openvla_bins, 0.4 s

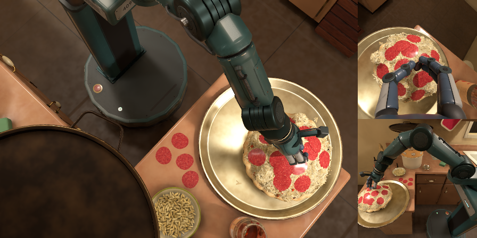R 294 77 830, 58 38 72, -7 90 -42, 8, tips 0 -11 122, 10 9 122, -10 14 124. Camera 972, 0 -22 -97

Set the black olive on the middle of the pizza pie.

132 128 129 128 128 126 0 128 128 128 128 128 128 128 128 127
